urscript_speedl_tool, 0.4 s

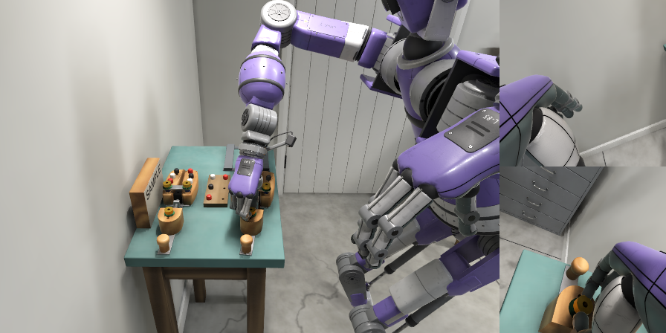R 1 526 642, 0 100 0, -34 0 -94, 8, tips 18 29 107, 18 61 108, 6 44 74, -10 40 66. L 172 241 266, 0 100 0, 99 0 17, 96, tips 15 12 123, 21 -106 124, 4 -106 125, -13 -107 122. Base. Camera 573, 0 52 85, 100 0 0

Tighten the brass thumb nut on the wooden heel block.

speedl(in_tool([0.003, -0.001, 0.001, 0.00, 0.01, 0.95]), a=5) # right
rq_move(255) # right
set_thumb([0.002, 0.030, -0.011]) # right
set_index([0.003, -0.019, -0.013]) # right
set_middle([0.000, 0.000, -0.008]) # right
set_ring([0.000, 0.000, -0.008]) # right
speedl(in_tool([0.000, 0.000, 0.000, 0.00, 0.00, 0.00]), a=5) # left
rq_move(0) # left
set_thumb([0.000, 0.000, 0.000]) # left
set_index([0.000, 0.000, 0.000]) # left
set_middle([0.000, 0.000, 0.000]) # left
set_ring([0.000, 0.000, 0.000]) # left
set_base([0.000, 0.000, 0.000])
